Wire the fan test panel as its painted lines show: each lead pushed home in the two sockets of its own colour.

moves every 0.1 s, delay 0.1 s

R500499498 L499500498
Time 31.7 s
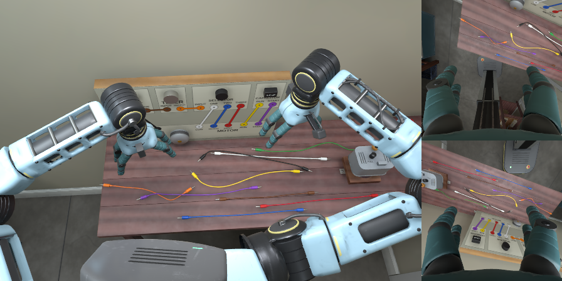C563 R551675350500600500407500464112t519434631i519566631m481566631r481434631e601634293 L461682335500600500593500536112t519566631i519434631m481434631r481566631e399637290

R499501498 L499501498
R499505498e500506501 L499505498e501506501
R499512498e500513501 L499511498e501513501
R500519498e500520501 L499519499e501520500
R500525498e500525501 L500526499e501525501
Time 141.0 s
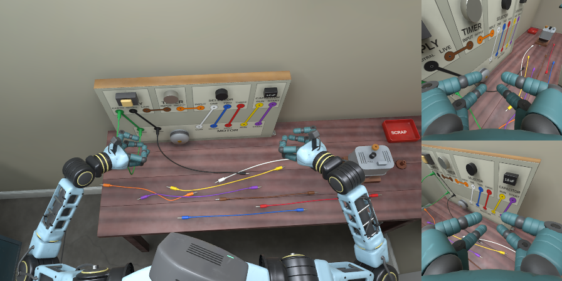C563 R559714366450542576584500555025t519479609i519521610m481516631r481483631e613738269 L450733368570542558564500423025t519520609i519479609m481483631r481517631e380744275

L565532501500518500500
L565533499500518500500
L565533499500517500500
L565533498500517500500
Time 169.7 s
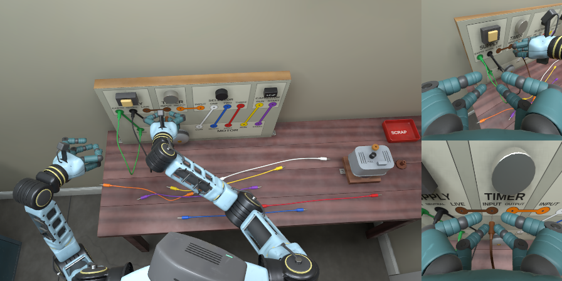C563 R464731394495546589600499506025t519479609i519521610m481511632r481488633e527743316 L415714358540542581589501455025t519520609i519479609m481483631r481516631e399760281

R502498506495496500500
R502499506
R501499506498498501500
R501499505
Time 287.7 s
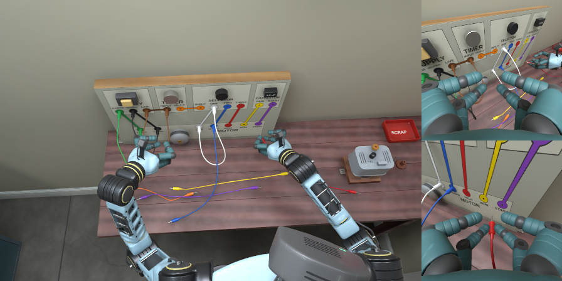C563 R548762392459545579589500545025t519479609i519521610m481512632r481489632e617766294 L466714360541543581589500455025t519520609i519479609m481483631r481517631e451760286

R441503503500525499500e420495508
R438504502500524499500e429485516
R444503502500520500500e444479522
R455502503501516500500e459476524
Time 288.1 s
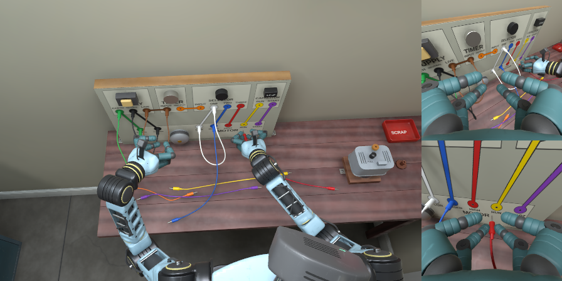C563 R531764394483546587598500519025t519479609i519521610m481512632r481489632e592766297 L465714360541543581589500455025t519520609i519479609m481483631r481517631e451760286

R470501504501510500500e474480521
R483500504500506500500e485485516
R492499502500503500500e493491511
R497499501
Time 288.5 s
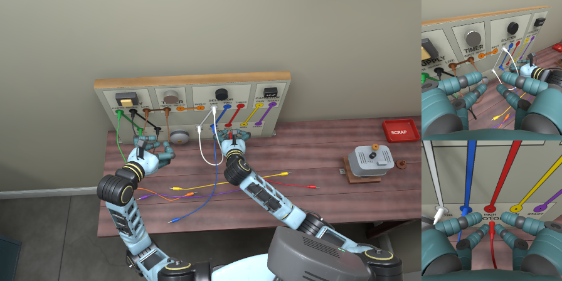C563 R520765396496546589600500505025t519479609i519521610m481512632r481489632e582760304 L465714360541542581589500455025t519520609i519479609m481483631r481517631e451760286

hold
hold
hold
hold
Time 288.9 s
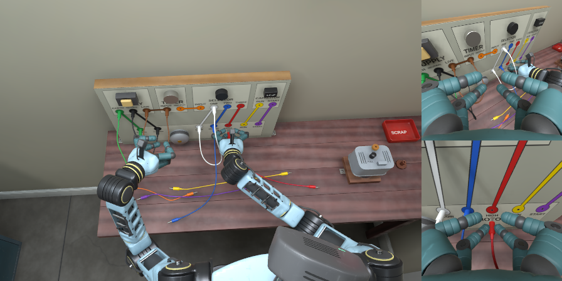C563 R519764397497546589600500504025t519479609i519521610m481512632r481489632e581759305 L465714360541542581589500455025t519520609i519479609m481483631r481517631e451761286

hold
hold
R502499499
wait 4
R502499502500499500500
R502499504499498500500
R502499506
R501499507499498500500
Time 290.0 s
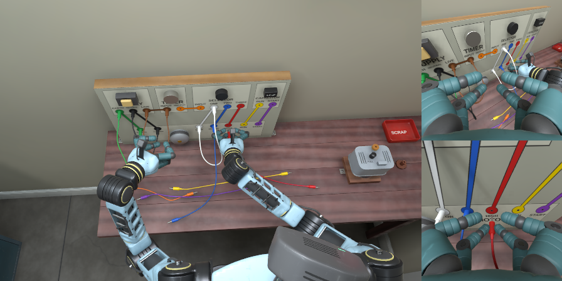C563 R519764397496546589600500504025t519479609i519521610m481512632r481489632e582759306 L465714360541542581589500455025t519520609i519479609m481483631r481517631e451761286

R501499507
R501499506
R501499505
R501499505
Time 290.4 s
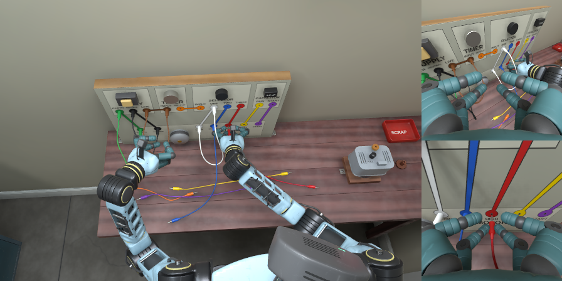C563 R519764400495547588600500506025t519479609i519521610m481512632r481489632e582758307 L465714360541542581589500455025t519520609i519479609m481483631r481517631e451761286

R500499505
R500499505
R500499506
R501500507
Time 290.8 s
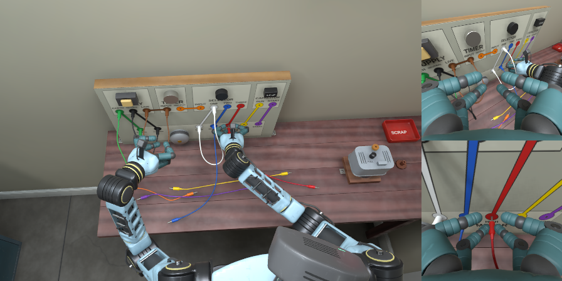C563 R519764402495547588600500506025t519479609i519521610m481512632r481489632e581757308 L465714360541542581589500455025t519520609i519479609m481483631r481517631e451761286

R501500508
R501500507
hold
hold
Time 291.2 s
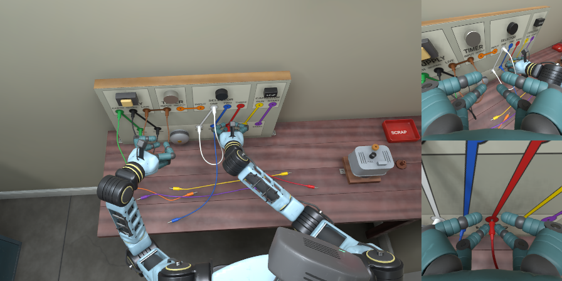C563 R519764403494547588600500506025t519479609i519521610m481512632r481489632e580756309 L465714360541542581589500455025t519520609i519479609m481483631r481517631e451761286

hold
Rm500504500r500497500
Rm500508500r500492500
Rm500509500r500491500
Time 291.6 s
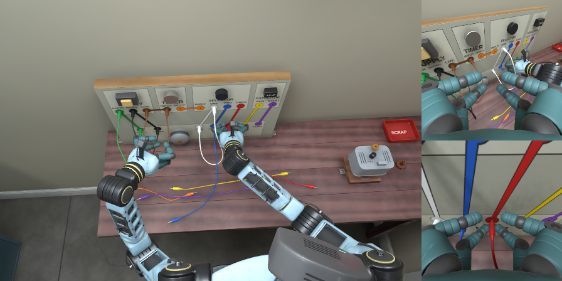C563 R519764404494547588600500506025t519479609i519521610m481513632r481488632e580756309 L465714360541542581589500455025t519520609i519479609m481483631r481517631e451760286

Rr500491500
Rm500501500r500498500
Rm500497499r500502499
hold
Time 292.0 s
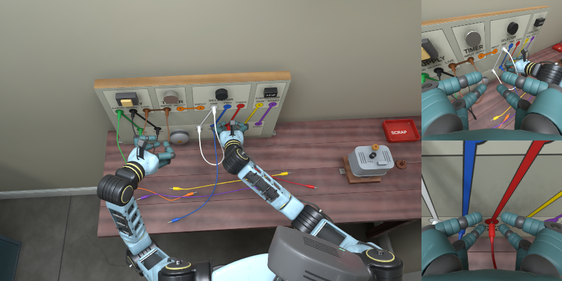C563 R519764404495547588600500506025t519479609i519521610m481520632r481480632e580756309 L465714360541542581589500455025t519520609i519479609m481483631r481517631e451761286

L501499499
hold
hold
R502500490
R502502482500501500500
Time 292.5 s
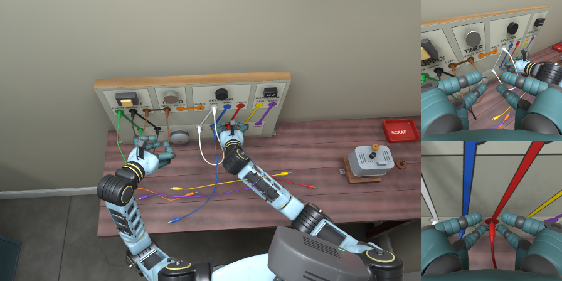C563 R519765404495547588600500506025t519479609i519521610m481517631r481483631e580756309 L465714360541542581589500455025t519520609i519479609m481483631r481517631e451760286

R502502483
hold
hold
hold
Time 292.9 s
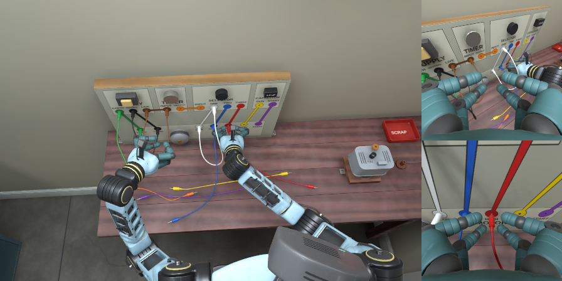C563 R519765400495547588600500505025t519479609i519521610m481517631r481483631e581758307 L465714360541542581589500455025t519520609i519479609m481483631r481517631e451760286

hold
R501499498
hold
Rm500492500r500508500
Rm500489498r500511498
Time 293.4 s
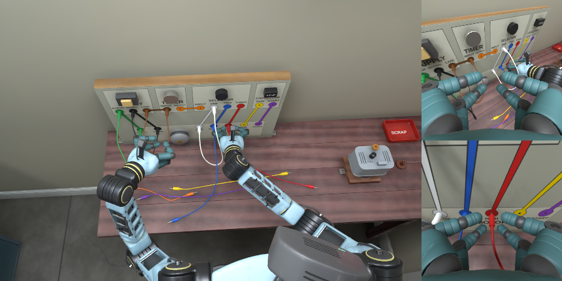C563 R519765400495547588600500505025t519479609i519521610m481517631r481483631e581758306 L465714360541542581589500455025t519520609i519479609m481483631r481517631e451760286

Rm500489498r500511498
hold
Rm500490497r500508497
Rm500487495r500512495
Rm500486494r500514494
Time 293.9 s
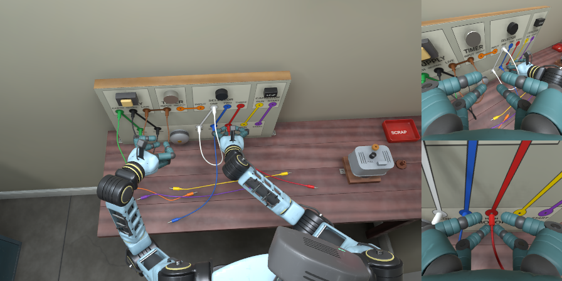C563 R519765400495547588600500505025t519479609i519521610m481509631r481491631e581758306 L465714360541542581589500455025t519520609i519479609m481483631r481517631e451760286

Rm500485493r500515493
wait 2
R501499505
R500499510
R500499515
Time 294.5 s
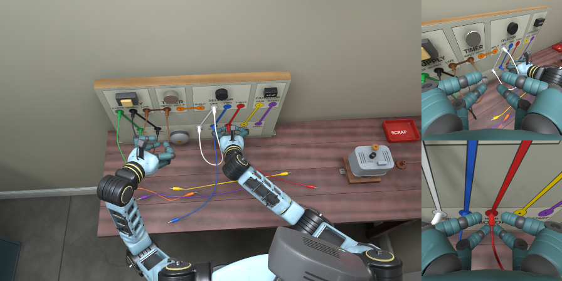C563 R519765400495547588600500505025t519479609i519521610m481508631r481491630e581758307 L465714360541542581589500455025t519520609i519479609m481483631r481517631e451760286

R500499517
R501500517m500493497r500507497
R501500515m500490496r500510496
Rm500487495r500513495
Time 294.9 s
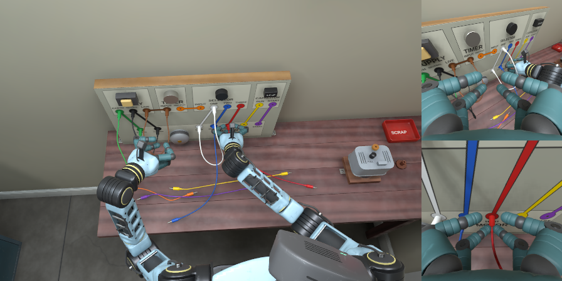C563 R519765402495548588600500505025t519479609i519521610m481509630r481492630e580756308 L465714359541542581589500455025t519520609i519479609m481483631r481517631e451760286

Rm500488496r500512496
hold
R501500513m500489497r500511497
R501500508
R502500503e505501501
R502500500
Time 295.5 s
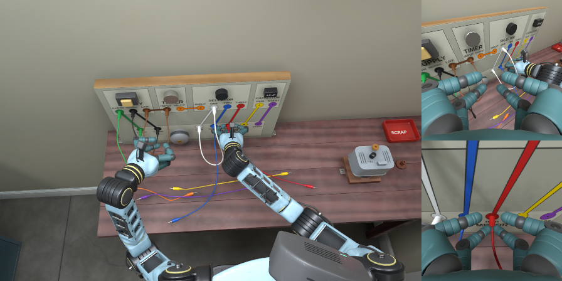C563 R519765402495549587600500505025t519479609i519521610m481510630r481492630e579756308 L465714359541542581589500455025t519520609i519479609m481483631r481517631e451760286

R502500497
R502500497m500491497r500506497
Rm500487494r500509495
Rm500485493r500511494
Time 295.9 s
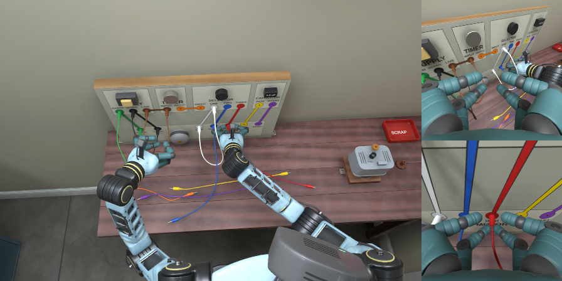C563 R519765401495548588600500505025t519479609i519521610m481509631r481492631e581757308 L465714360541542581589500455025t519520609i519479609m481483631r481517631e451760286

Rr500514493
Rm500485493r500515493
hold
hold
hold
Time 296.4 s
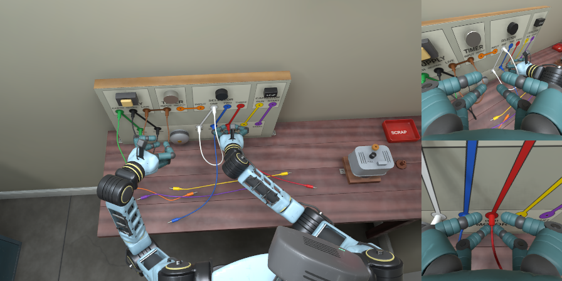C563 R519765401495547588600500505025t519479609i519521610m481509631r481491630e581757308 L465714360541542581589500455025t519520609i519479609m481483631r481517631e451760286

R501499498
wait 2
Rm500508499r500492499
Rm500507499r500493499
Rm500507499
Rm500507500r500493500
Rm500503501r500497501
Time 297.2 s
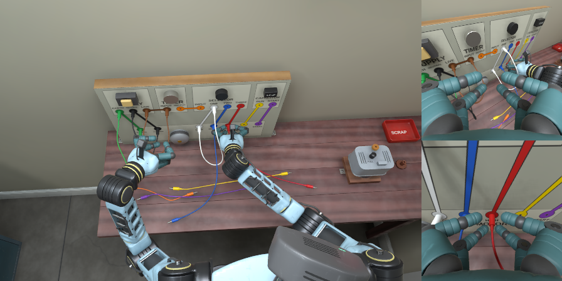C563 R519765401495547588600500505025t519479609i519521610m481515630r481486629e581757307 L465714360541542581589500455025t519520609i519479609m481483631r481517631e451760286

Rm500501501
hold
Rr500501501
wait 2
R502491491501501500500
R503484484502502501500
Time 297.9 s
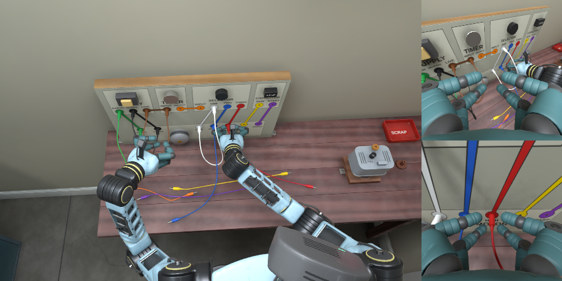C563 R519765401495547588600500505025t519479609i519521610m481517631r481483631e581757307 L465714360541542581589500455025t519520609i519479609m481483631r481517631e451760286

R505484483502501501500
R508489486501499500500
R515494490500496500500
R522495492500494500500
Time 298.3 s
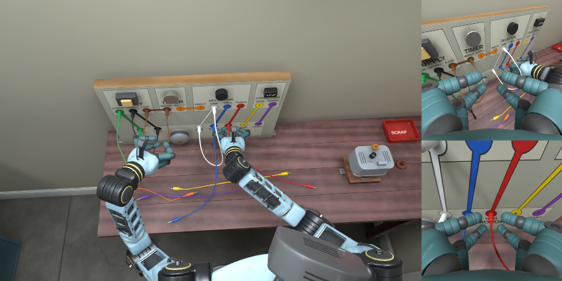C563 R520761396496546589600500505025t519479609i519521610m481517631r481483631e582759306 L465714360541542581589500455025t519520609i519479609m481483631r481517631e451760286

R519496494
hold
R506499497500498500500
hold
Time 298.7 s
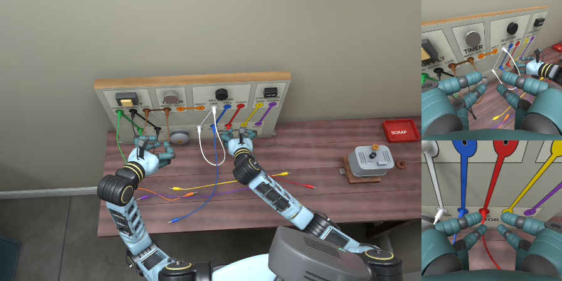C563 R525760395491546589600500510025t519479609i519521610m481517631r481483631e588762304 L466714360541542581589500455025t519520609i519479609m481483631r481517631e451760286

hold
hold
R505486492501499500500
R509472484501497500500e509501502
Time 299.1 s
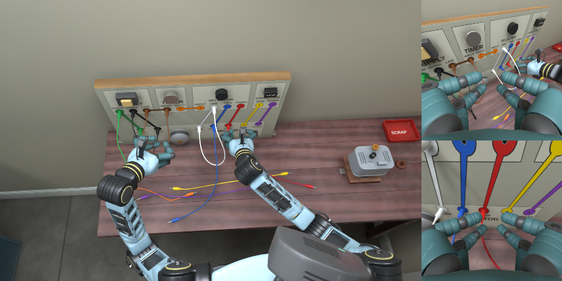C563 R525760394490546588599500511025t519479609i519521610m481517631r481483631e589762304 L465714360541542581589500455025t519520609i519479609m481483631r481517631e451760286

R515460474501492500500e518502501
R519455466500486500500e526504500
R519458459500478500500e534505496
R516464455501472500500e539505494
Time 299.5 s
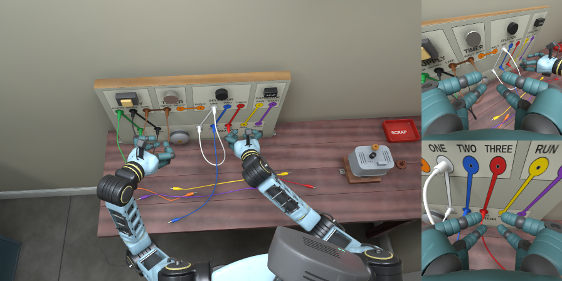C563 R529750388484545588598500518025t519479609i519521610m481517631r481483631e594763303 L465714360541542581589500455025t519520609i519479609m481483631r481517631e451760286

R506477453501468500500e541505492
R495488453501465500500
R483501454501464500500
R473511456500463500500
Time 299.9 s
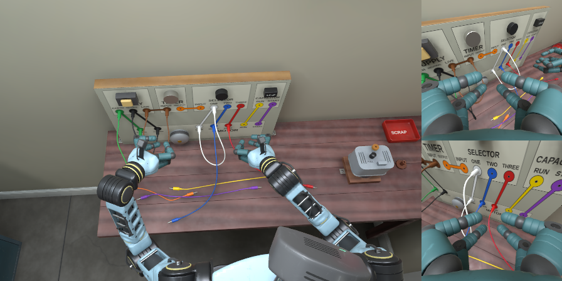C563 R530741372453545576585500553025t519479609i519521610m481517631r481483631e608765300 L465714360541542581589500455025t519520609i519479609m481483631r481517631e451760286

R465519458500464500500
R460524460500465501500
R456528463500467501500
R454530465500469501500
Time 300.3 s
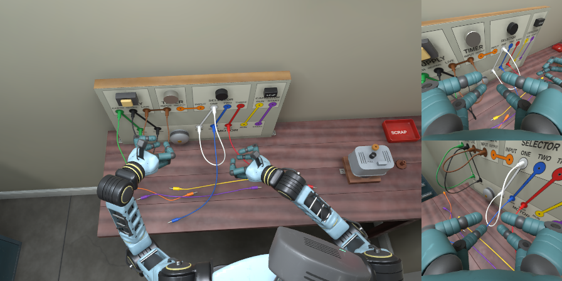C563 R520746360430545556563499578025t519479609i519521610m481517631r481483631e613765299 L465714360541542581589500455025t519520609i519479609m481483631r481517631e451760286

R453531467500470501500
R452532468500471501500
R452532468500472501500
R452532469499473501500
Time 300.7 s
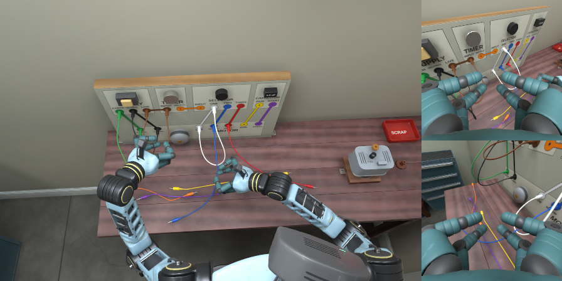C563 R504756349416544531534499594025t519479609i519521610m481517631r481483631e612765300 L465714360541542581589500455025t519520609i519479609m481483631r481517631e451760286

R452532468499473501500
R452532469500473501500
R453533468500473501500
R454533467500473501500
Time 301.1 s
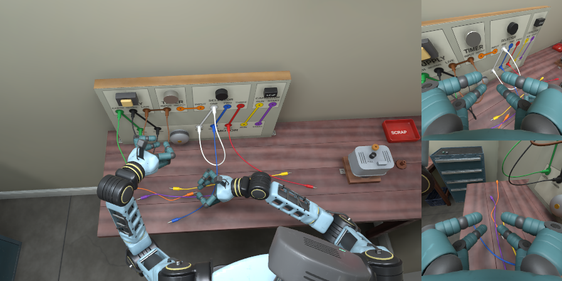C563 R489766339410544504505500600025t519479609i519521610m481517631r481483631e605763305 L465714360541542581589500455025t519520609i519479609m481483631r481517631e451760286

R456535466500473501500
R460536467500474501500
R470534472500480501500
R482529480500486501500
